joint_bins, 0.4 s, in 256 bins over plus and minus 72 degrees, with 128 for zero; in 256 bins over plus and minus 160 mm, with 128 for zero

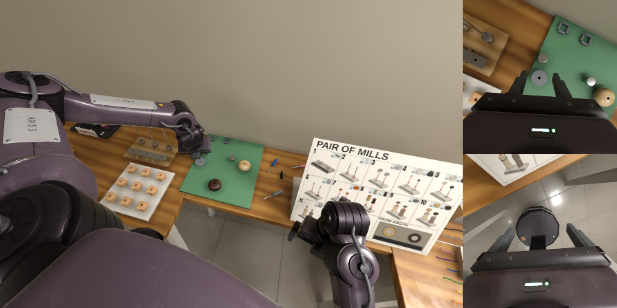R joints -2 1 -29 117 0 -114 29, 371 -56 90, 0 0 -100, 0 -100 0, 110. L joints 96 74 -124 104 -51 -30 -27, 484 443 76, 36 28 -89, 62 -79 0, 53. Torso joints 790. Base. Head 33 49. Camera 119 45 678, 55 36 -76, 55 -84 0

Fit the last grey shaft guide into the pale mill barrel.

128 128 128 128 128 128 128 255 126 127 127 126 131 128 127 123 128 128 128 128 128 128
